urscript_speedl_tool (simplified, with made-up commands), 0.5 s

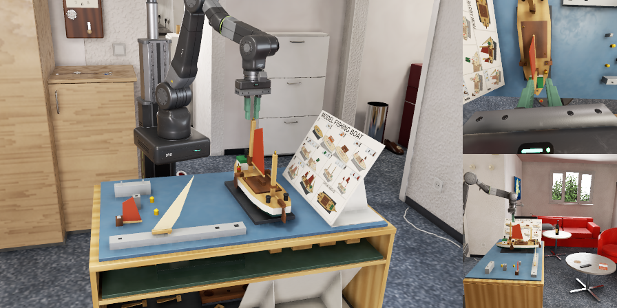R 79 398 1428, 1 100 -2, -93 0 -37, 21. Base. Camera 713, 1 35 94, 100 -3 0

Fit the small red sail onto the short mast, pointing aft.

speedl(in_tool([0.026, 0.237, 0.049, 0.01, -0.01, -0.79]), a=5)
rq_move(207)
set_base([0.000, 0.000, 0.000])
